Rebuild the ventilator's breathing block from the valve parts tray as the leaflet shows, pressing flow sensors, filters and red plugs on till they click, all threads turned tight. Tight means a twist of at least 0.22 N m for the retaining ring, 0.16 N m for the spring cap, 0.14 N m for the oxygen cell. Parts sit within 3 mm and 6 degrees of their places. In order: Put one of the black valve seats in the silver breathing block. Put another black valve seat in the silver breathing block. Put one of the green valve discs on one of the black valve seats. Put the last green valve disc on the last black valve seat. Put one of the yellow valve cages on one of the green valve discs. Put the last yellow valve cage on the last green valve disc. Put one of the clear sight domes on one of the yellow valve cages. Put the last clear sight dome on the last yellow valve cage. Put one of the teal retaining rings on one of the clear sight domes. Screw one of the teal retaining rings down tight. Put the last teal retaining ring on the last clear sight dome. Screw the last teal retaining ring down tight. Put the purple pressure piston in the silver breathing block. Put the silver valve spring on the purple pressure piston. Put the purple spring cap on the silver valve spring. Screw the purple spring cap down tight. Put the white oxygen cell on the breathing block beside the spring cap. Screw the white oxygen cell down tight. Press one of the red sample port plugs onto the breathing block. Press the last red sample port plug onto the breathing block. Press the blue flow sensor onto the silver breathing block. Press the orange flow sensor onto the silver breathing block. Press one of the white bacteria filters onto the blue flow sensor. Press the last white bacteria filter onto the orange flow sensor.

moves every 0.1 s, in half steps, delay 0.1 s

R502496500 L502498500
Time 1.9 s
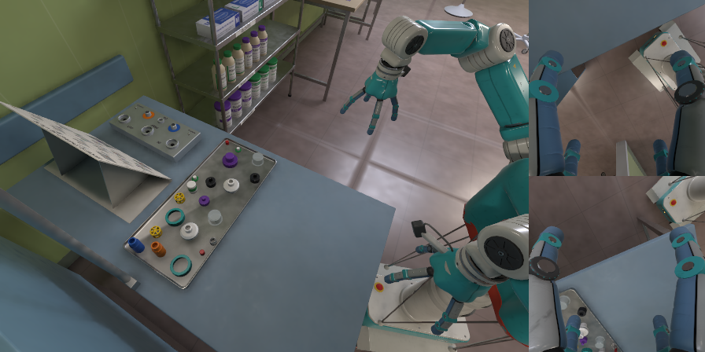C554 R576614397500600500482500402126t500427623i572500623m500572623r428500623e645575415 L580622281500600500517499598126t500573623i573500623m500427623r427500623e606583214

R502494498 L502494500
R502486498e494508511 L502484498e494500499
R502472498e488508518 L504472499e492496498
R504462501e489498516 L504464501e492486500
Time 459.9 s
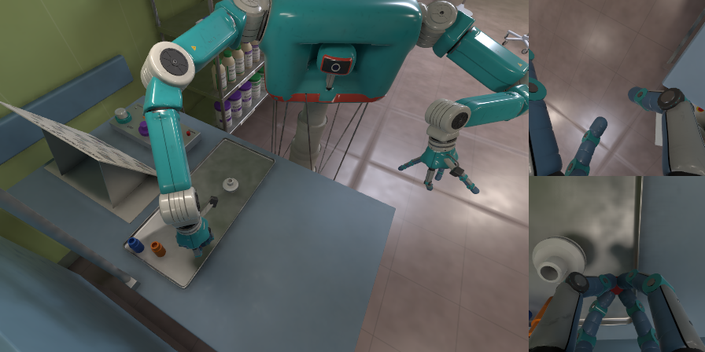C554 R455661319500600500520500402007t500491621i509500622m500511622r488500622e442567381 L625642356529592474427503432035t500525624i596500608m500476623r404500608e678593396

R470462596500524500500i474501481m498471478r529501478e437432558
R466476603500524500500i474501481m498471478r529501478
R466480605502524498500i474501481m498471478r529501478e433468576
R462482605502526498500t499517489i474501482m498471478r529501478
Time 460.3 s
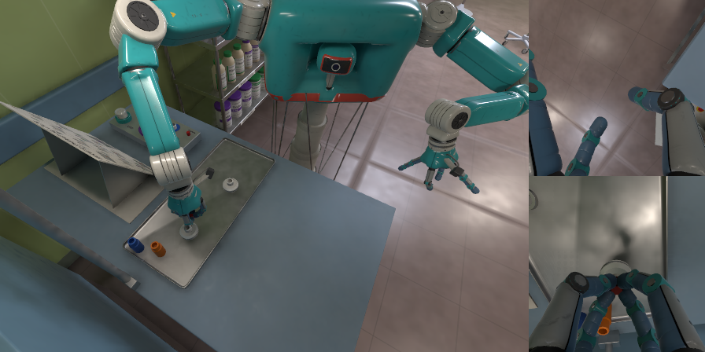C554 R449654339499600500503500400007t500491621i509500622m500511622r488500622e428556396 L625642356529592474427503432035t500525624i596500608m500476623r404500608e678593396

R459482602500526500500t499517489i474501482m498471478r530501478e439486589
R453482599500526500500t499517489i474501481m498471478r529501477e443492597
R448482595502524500500t499517489i474501481m498471478r529501478
R444482593502524500500t499517489i474501481m498471478r529501478
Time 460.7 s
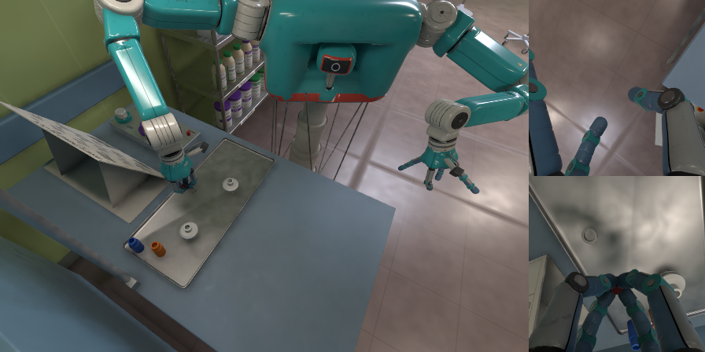C554 R439650360500600500483500401007t500491621i509500622m500511622r489500622e416553417 L625642356529592474427503432035t500525624i596500608m500476623r404500608e678593396

R443480588500524500500t499517489i474501481m498471478r529501478
R441480588500524500500t499517489i474502481m498471478r529501478
R439482588500526500500t499517489i474502481m498471478r529501478
R435482589502526500500t499517489i474502481m498471478r529502478
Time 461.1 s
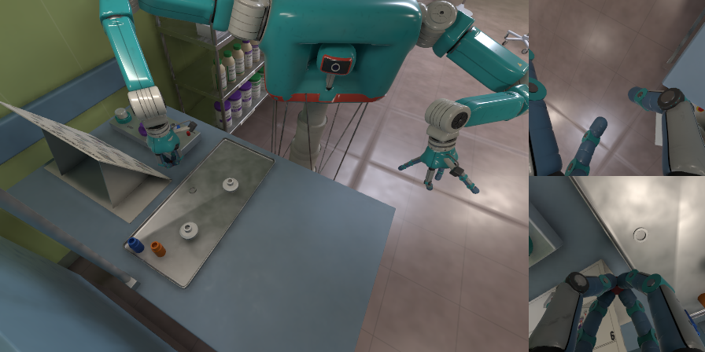C554 R426646380499600500466500406007t500491621i509500622m500511622r489500622e410553442 L625642356529592474427503432035t500525624i596500608m500476623r404500608e678593396

R432482584502524500500t499517489i474502481m498471478r529502478
R429482579500524500500t499517489i474502481m498471478r529502478
R425484576500526500500t499517489i474502481m497471478r530502478
R422482574500526500500t499517489i474502481m497471477r530502477
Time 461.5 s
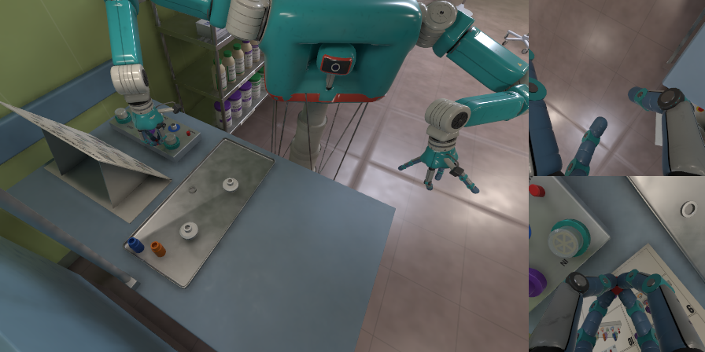C554 R411643398500600500448500414007t500491621i509500622m500511622r489500622e411555464 L625642356529592474427503432035t500525624i596500608m500476623r404500608e678593396

R418484571500524500500t499517489i474502481m497471477r530502477
R419488567500524500500t499517489i474502481m497471477r530502477
R422494564502524500500t499517489i474502481m497471477r530502477
R439508551502518500500t499517489i474502481m497471477r530502477e507492514
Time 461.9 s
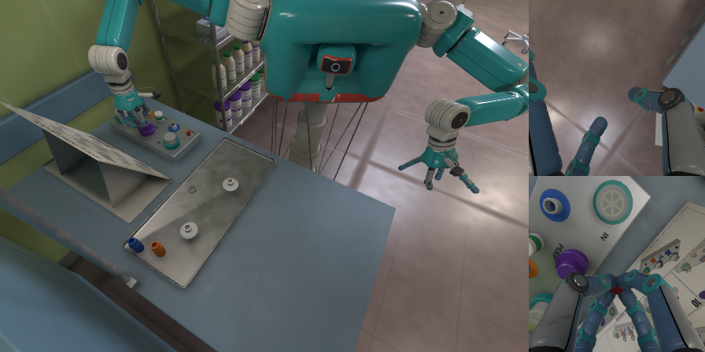C554 R394640413500600500433500426007t500490622i509500622m500511622r489500622e415555475 L625642356529592474427503432035t500525624i596500608m500476623r404500608e678593396

R458518534500512500500t499517489i474502481m497471477r530502477e502486498
R478514516t499517489i474502481m497471477r530502477e498490489
R493504505500502502500t499517489i474502481m497471477r530502477
Rt499517489i474502481m497471477r530502477
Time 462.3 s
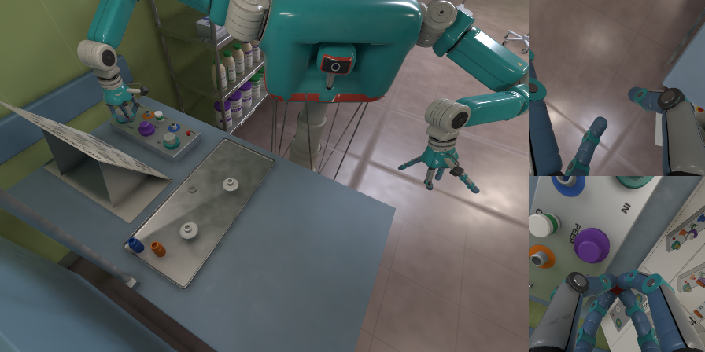C554 R386643419500600500428500431007t500490622i509500622m500511622r489500622e415553475 L625642356529592474427503432035t500525624i596500608m500476623r404500608e678593397

Rt499517489i474502481m497471477r530502476
Rt499517489i474502481m497471477r530502476
Rt499517489i474502481m497471477r530502476
Rt499517489i475502481m497471477r530502477
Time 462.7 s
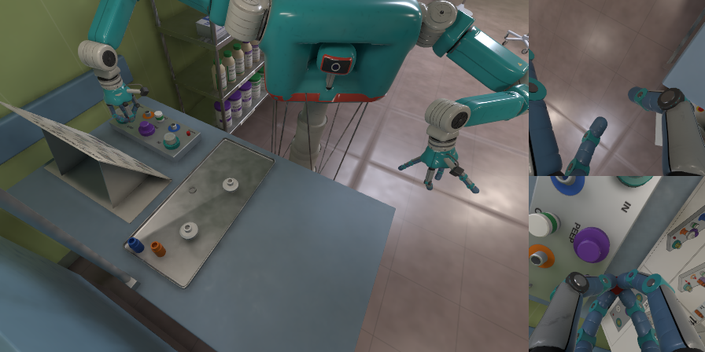C554 R386643419499600500428500431007t500490622i509500622m500511622r489500622e415553475 L625642356529592474427503432035t500525624i596500608m500476623r404500608e678593397

R502498498t499517489i475502481m497471477r530502477
Rt499517489i475502481m497471477r530502477
R500498500t499517489i475502481m497471477r530502477
Rt499517490i475502482m497471477r530502477
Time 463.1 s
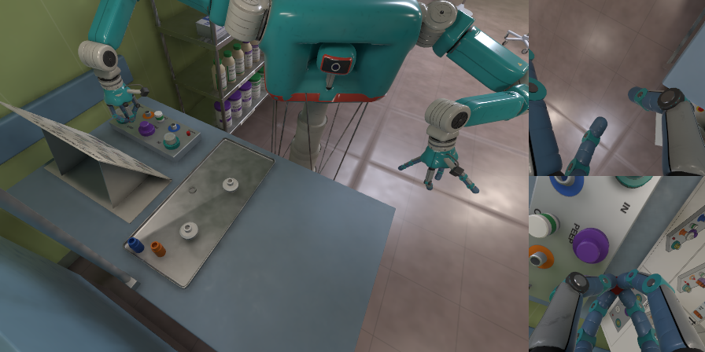C554 R387643419499600500428500431007t500490622i509500622m500511622r489500622e415553475 L625642356529592474427503432035t500525624i596500608m500476623r404500608e678593397

Rt499516490i475502482m497470477r530502477
Rt499517489i475502482m497470477r530502477 B500500495
Rt499517489i475502482m497471477r530502477 B500500483
Rt499517489i475502482m497471477r530502477 B500500468
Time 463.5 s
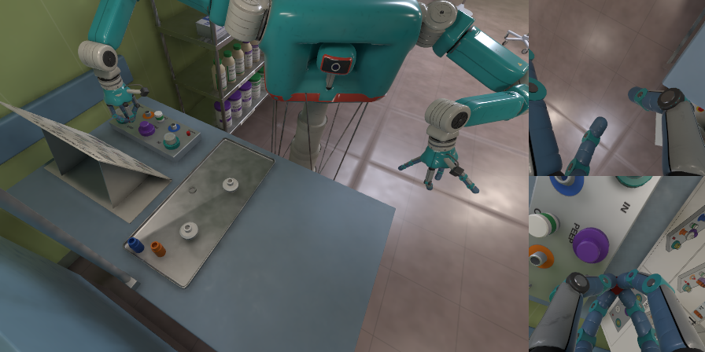C554 R386643420499600500427500431007t500490622i509500622m500511622r489500622e416553477 L625642355528592474427503432035t500525624i596500608m500476623r404500608e677593395

R499498506500502498500t499517489i475502482m497470477r530502477 L498496502 B500499464
Rt499517489i475502482m497470477r530502477 B500498474
R500498498500500500500t499517489i475502482m497470477r530502477
R501498496t499517489i475502482m497470477r530502477 L502500500
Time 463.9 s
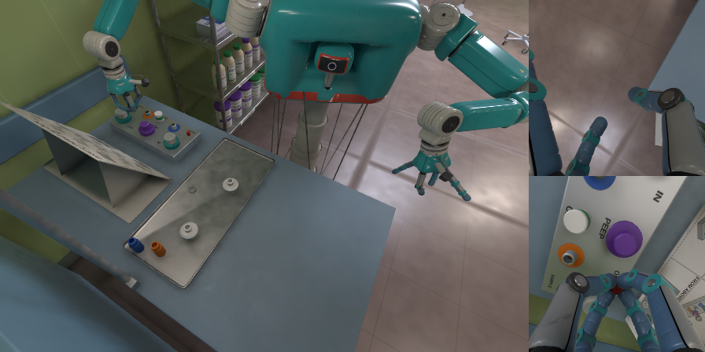C554 R384643434500600500421500438007t500490622i509500622m500511622r489500622e418553486 L616642350526592471421503438035t500525624i596500608m500476623r404500608e672593386

Rt499517489i475502482m497470477r530502477
Rt499517489i475502482m497470477r530502477 L501496504
Rt499517489i475502482m497470477r530502477
Rt499517489i475502482m497470477r530502477
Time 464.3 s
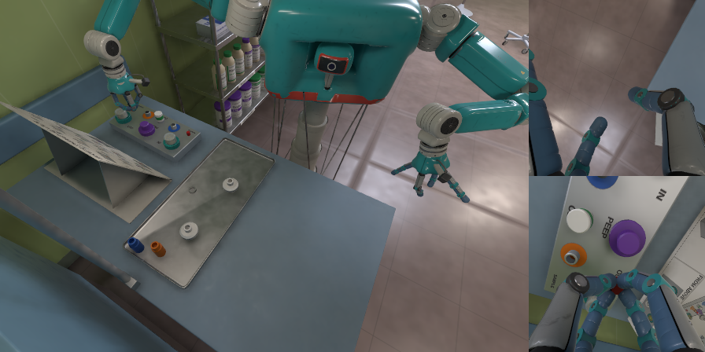C554 R384643434500600500421500438007t500490622i509500622m500511622r489500622e418553486 L616642350526592471421503438035t500525624i596500608m500476623r404500608e673593386

Rt499517489i475502482m497470477r530502477
Rt499517489i475502482m497470476r530502476
Rt499517489i475502482m497470476r530502476
Rt499517489i475502483m496470477r530502477
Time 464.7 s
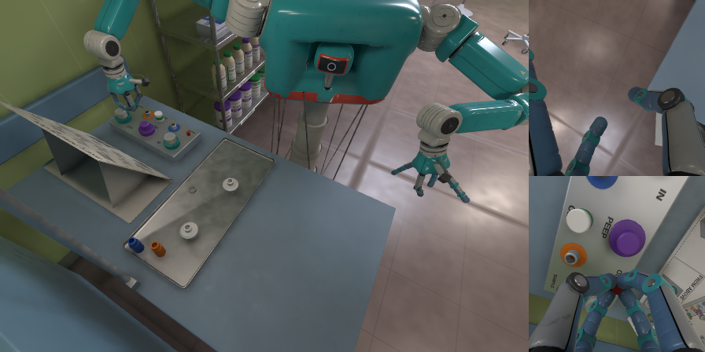C554 R384643434500600500421500438007t500490622i509500622m500511622r489500622e418553486 L616642350526592471421503438035t500525624i596500608m500476623r404500608e673593386

R510500512500502500500t499517489i476502483m496471477r530502477 B500500500
R526502532500506500500t499517489i475502482m496470476r530502476e516486522
R544504552500508500500t499517489i475502482m496470476r530502476e528466530
R557508571500510500500t499517489i475502482m496470476r530502476e537450528
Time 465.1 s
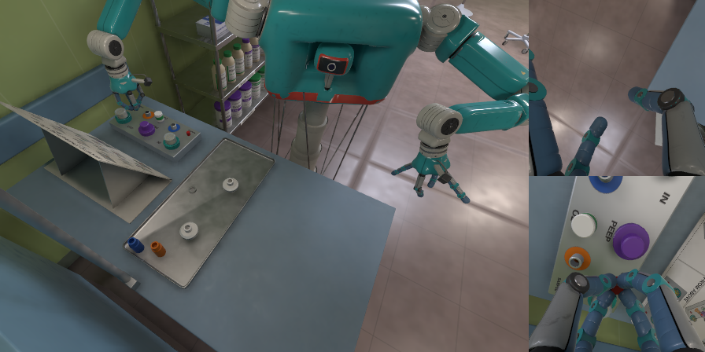C554 R388644438500600501420500440007t500490622i510500622m500511622r489500622e421549490 L616642350526592471421503438035t500525624i596500608m500476623r404500608e673593385

R556512583500512500500t499517489i475502482m496471477r530502476e539442520
R545516589500512500500t499516489i475502482m496471477r530502476e535444509
R512518582498512498500t499516489i475502482m496470476r530502476e518458491
R465522568498514498500t499516489i476503482m496470476r530502476e495482474
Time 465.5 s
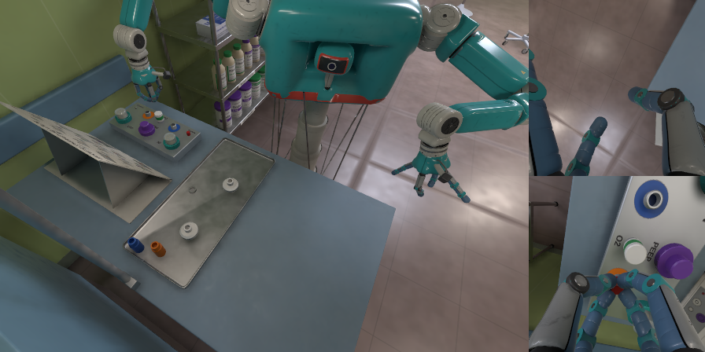C554 R399647456500600500415500447007t500490622i510500622m500511622r489500622e428538492 L616642350526592471421503438035t500525624i596500608m500476623r404500608e673593386

R426520544500514500500t499516489i476503482m496471477r530502476e473506462
R405516517502512500500t499516489i476503482m496471477r530502476e461524459
R400516500502512500500t499516490i476503483m496471477r530502477e457540461
R404524492500512500500t499516490i476503483m496470477r530502477
